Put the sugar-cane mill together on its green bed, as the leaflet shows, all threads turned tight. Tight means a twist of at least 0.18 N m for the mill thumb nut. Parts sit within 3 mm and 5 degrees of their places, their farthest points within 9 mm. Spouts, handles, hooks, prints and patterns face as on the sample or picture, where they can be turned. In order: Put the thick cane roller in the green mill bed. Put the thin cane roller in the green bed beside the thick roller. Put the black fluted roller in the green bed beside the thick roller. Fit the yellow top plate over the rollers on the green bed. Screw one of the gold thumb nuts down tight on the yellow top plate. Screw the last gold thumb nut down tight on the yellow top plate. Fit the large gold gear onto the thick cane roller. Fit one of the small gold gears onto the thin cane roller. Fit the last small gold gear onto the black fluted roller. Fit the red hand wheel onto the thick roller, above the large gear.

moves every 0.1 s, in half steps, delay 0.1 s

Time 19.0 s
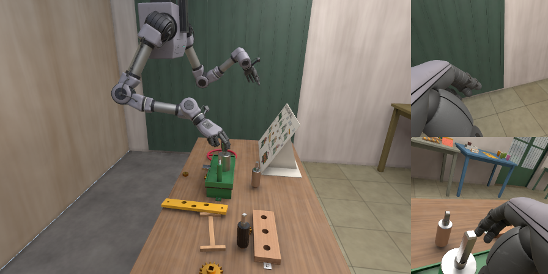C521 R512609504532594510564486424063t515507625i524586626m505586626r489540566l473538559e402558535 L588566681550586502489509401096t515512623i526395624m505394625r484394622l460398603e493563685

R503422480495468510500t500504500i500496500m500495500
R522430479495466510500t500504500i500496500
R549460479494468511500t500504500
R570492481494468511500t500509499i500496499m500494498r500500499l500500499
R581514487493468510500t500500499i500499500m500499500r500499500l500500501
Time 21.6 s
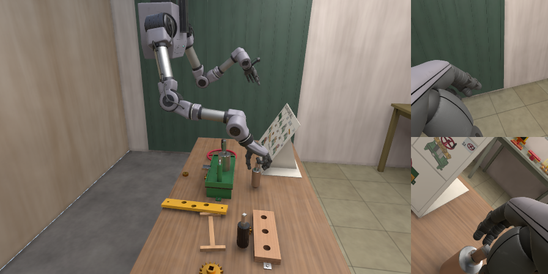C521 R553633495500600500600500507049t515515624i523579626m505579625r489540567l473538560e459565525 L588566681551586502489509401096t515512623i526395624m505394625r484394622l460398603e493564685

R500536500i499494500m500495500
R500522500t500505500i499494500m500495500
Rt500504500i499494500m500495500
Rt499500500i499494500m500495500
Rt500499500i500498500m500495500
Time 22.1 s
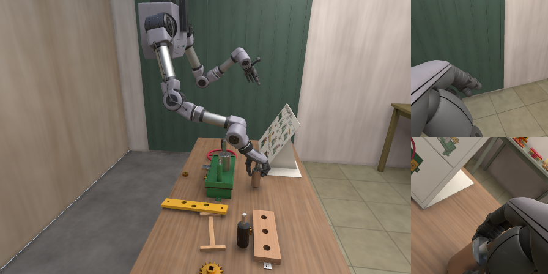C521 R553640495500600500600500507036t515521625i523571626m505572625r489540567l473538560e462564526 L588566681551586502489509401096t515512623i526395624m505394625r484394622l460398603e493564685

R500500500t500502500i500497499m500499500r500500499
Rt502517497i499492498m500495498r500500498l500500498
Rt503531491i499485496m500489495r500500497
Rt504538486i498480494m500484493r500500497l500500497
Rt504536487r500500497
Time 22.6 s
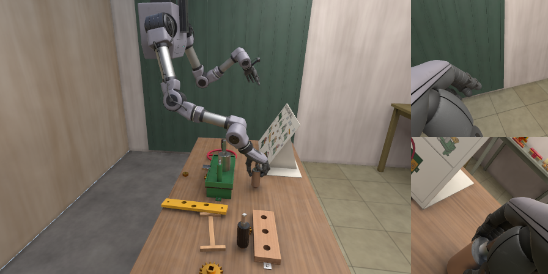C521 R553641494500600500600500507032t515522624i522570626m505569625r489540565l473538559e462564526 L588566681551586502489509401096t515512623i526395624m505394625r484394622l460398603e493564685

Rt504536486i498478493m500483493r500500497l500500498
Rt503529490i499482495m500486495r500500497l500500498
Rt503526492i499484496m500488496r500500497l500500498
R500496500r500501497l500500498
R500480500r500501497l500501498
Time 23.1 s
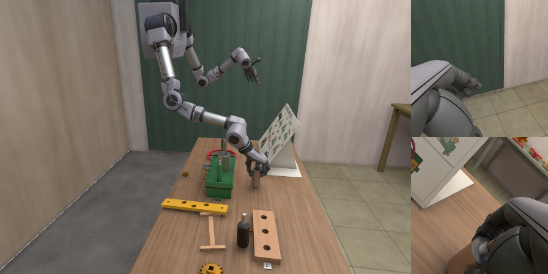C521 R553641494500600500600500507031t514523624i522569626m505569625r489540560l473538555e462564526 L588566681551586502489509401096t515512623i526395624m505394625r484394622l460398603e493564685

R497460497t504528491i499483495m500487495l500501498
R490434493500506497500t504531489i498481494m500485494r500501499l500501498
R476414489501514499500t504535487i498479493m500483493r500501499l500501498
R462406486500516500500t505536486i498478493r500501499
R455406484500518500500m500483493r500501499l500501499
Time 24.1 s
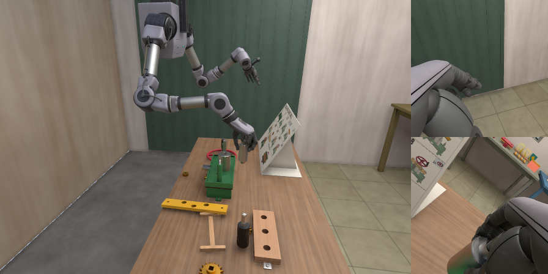C521 R537607490500600500599500486031t515523624i522569626m505569625r488543556l472540551e431557510 L588566681550586502489509401096t515512623i526395624m505394625r484394622l460398603e493563685

R412468503501518499500
R418510511503518500500
R436552516501518501500
R456578517500518500500
R474582510500516500500
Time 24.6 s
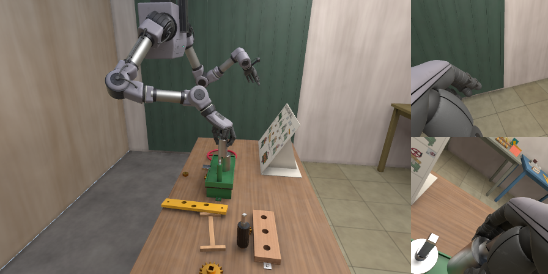C521 R515601491500600500595500470031t515523624i522569626m505569625r488543556l472540551e409543502 L588566680550586502489509401096t515512623i526395624m505394625r484394622l460398603e493564685

R490566504500512500500
R500542503500508500500
R500520500
hold
hold
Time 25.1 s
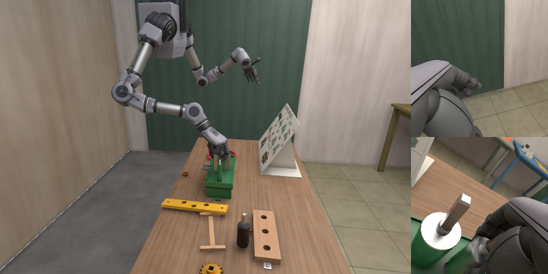C521 R510619494500600501591500458031t515523624i522569626m505569625r488543556l472540551e409555518 L588566681551586503489509401096t515512623i526395624m505394625r484394622l460398603e493564685

hold
hold
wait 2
R503494497
hold
hold
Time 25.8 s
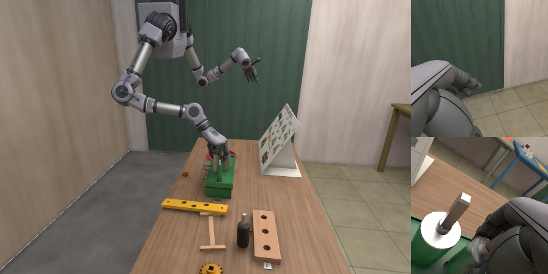C521 R510619493500600500591500459031t515523624i522569626m505569625r488543556l472540551e409554518 L588566681550586502489509401096t515512623i526395624m505394625r484394622l460398603e493564685

hold
hold
R503498503499496499500
R504498507499492496500
R503500509499492496500
R501500507499492496500
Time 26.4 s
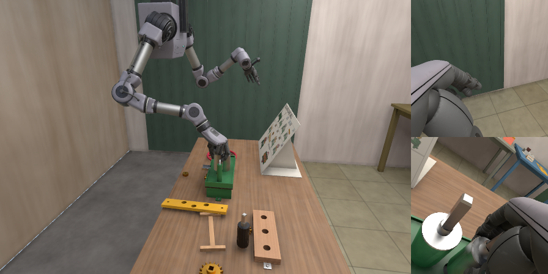C521 R510619494501600500592499461031t515523624i522569626m505569625r488543556l472540551e408555518 L588566681551586502489509401096t515512623i526395624m505394625r484394622l460398603e493564685

R501504504
R501506501
R503506500
R501506499
R500506500
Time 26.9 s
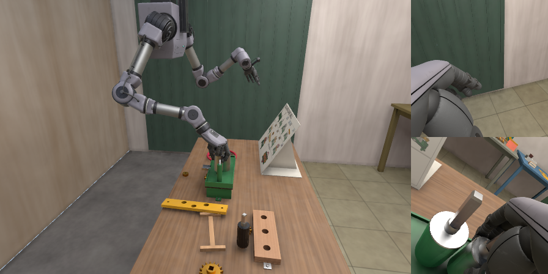C521 R511621495503600499593497465031t515523624i522569626m505569625r488543556l472540551e408556520 L588566681551586503489509401096t515512623i526395624m505394625r484394622l460398603e493564685

R500508500
R501508499
R501506499
R501506499
R500508500
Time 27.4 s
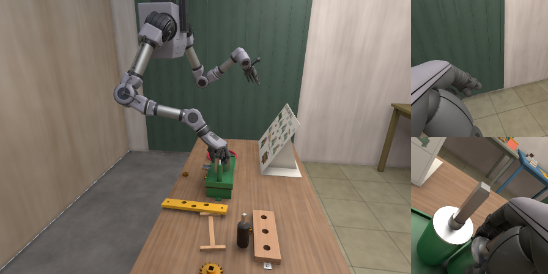C521 R511624495503600499593497465031t515523624i522569626m505569625r488543556l472540551e409557522 L588566681551586502489509401096t515512623i526395624m505394625r484394622l460398603e493564685

R500508500
R499508499
R499496501
hold
R500496500
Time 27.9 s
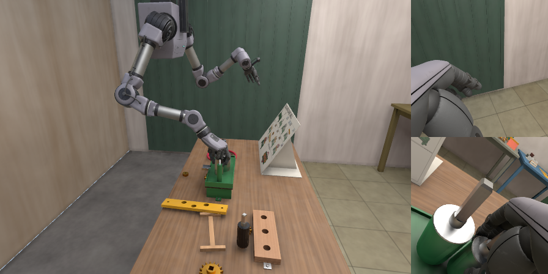C521 R511625495503600499593497465031t515523624i522570626m505569625r488543556l472540551e410558523 L588566681551586502489509401096t515512623i526395624m505394625r484394622l460398603e493563685

hold
hold
hold
R500502500t503524493i499485496m500488496
Rt501506499i500496499m500497499
R499502499t500499500i500501500m500501500
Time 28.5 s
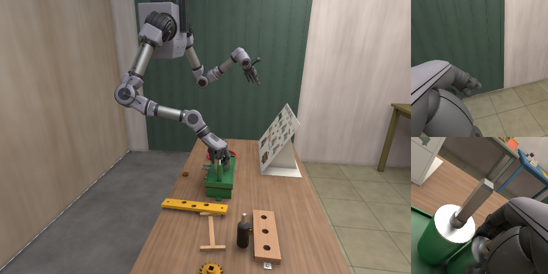C521 R511625495503600499593497465031t515523624i522570626m505569625r488543556l472540551e410558523 L588566681551586502489509401096t515512623i526395624m505394625r484394622l460398603e493564685

hold
Rt500499500
Ri500501500m500501500
Rt500497500i500503500m500503500
Rt500494500i501507500m500508500r500499504l500499503
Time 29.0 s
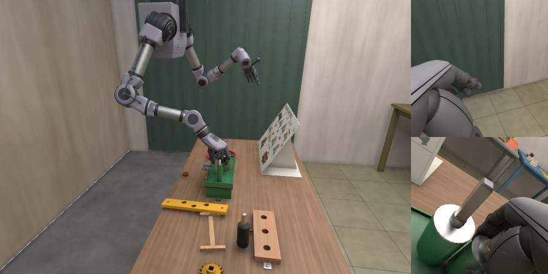C521 R511626495504600499593496465035t515521624i523572626m505571625r488543556l472540551e410558523 L588566681551586502489509401096t515512623i526395624m505394625r484394622l460398603e493564685

Ri501506499r500497506l501498505
R501496501t500497500i500502499m500503500r500497507l501498506
R500482500t500500501r500499506l500499505
R500468500t500501500
R499460499l500500502
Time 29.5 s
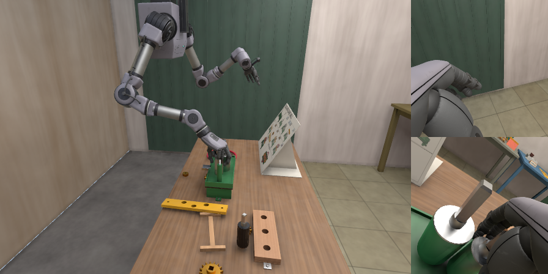C521 R511624495504600499593496465047t515515624i523578625m505578626r489539563l473538557e409557522 L588566681551586502489509401096t515512623i526395624m505394625r484394622l460398603e493564685

R499456501r500500501
R500444500496500498500r500500501
R508434500492502497500t500498500i500501500m500501500
R527428497489502497500
R550438492486504497500
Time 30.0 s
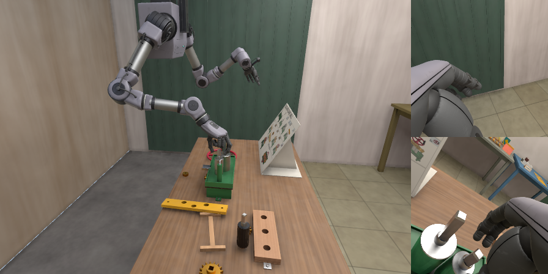C521 R511610495505600496593494464047t515516624i523578625m505578626r489540566l473538559e406551515 L588566681550586502489509401096t515512623i526395624m505394625r484394622l460398603e493563685

R571470488485504495500
R581506487486502497500
R568524491489502497500
R548522493492502497500
R521516496
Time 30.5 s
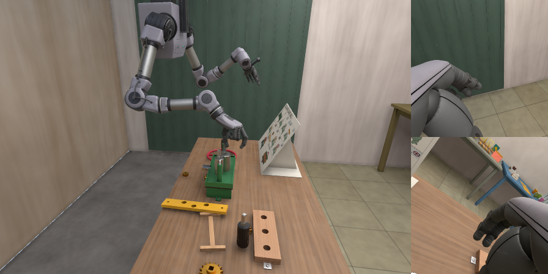C521 R527604492507599485592487463049t515515624i523578625m505579626r489540566l473538559e422563524 L588566681551586503490509401096t515512623i526395624m505394625r484394622l460398603e493564685

hold
hold
hold
hold
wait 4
B500498500
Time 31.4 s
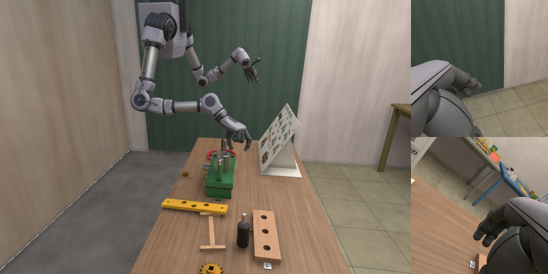C521 R531606491508598482592486463049t515515624i523578625m505579626r489540566l473538559e426565527 L588566681551586502489509401096t515512623i526395624m505394625r484394622l460398603e493564685

B500490500
R500500500 B500480500
B500469500
B500459500
B500451500
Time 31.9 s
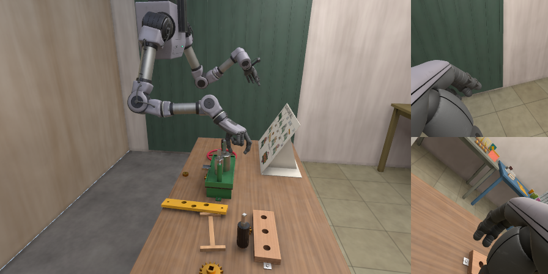C521 R530607481508598482592486463049t515515624i523578625m505579626r489540566l473538559e424565519 L587566671551586502489509401096t515512623i526395624m505394625r484394622l460398603e492563677

B500444501
B500440501
B500437500
B500433500
B500433500
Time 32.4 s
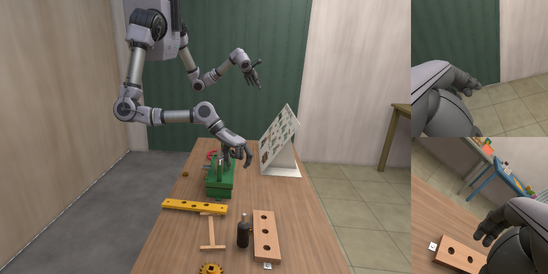C521 R524607450508598482592486463049t515515624i523578625m505579626r489540566l473538559e419565489 L581566639551586503490509401096t515512623i526395624m505394625r484394622l460398603e487563647

B500436500
B501439501
B501443501
B500450500
B500459500
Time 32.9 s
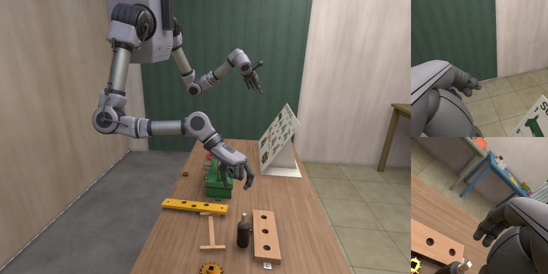C521 R520606419508598482592485463049t515515624i523578625m505579626r489540566l473538559e414565455 L576566608550586503490509401096t515512623i526395624m505394625r484394622l460398603e481564613

B500468500
B500477500
B500488500
hold
hold
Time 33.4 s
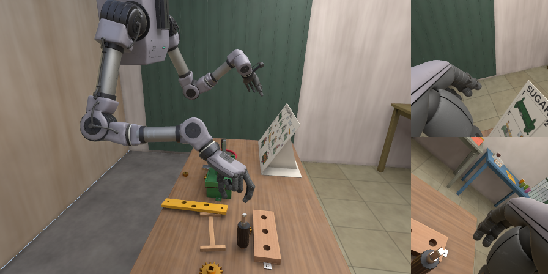C521 R517606403508598482592486463049t515515624i523578625m505579626r489540566l473538559e411565439 L573566592550586503490509401096t515512623i526395624m505394625r484394622l460398603e478564597

hold
hold
hold
hold
R508512512496502498500
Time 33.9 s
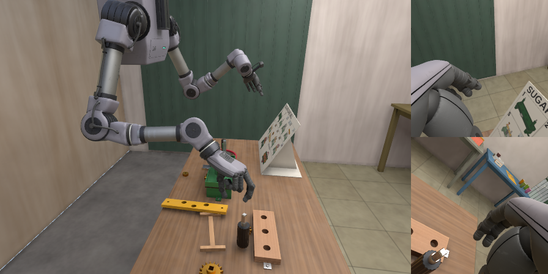C521 R517607404508598482592486463049t515515624i523578625m505579626r489540566l473538559e411565439 L574566593551586503490509401096t515512623i526395624m505394625r484394622l460398603e478564597

R519528526490502498500
R528544542485504495500
R531550545482504495500
R524546538483504497500
R515532522486502497500
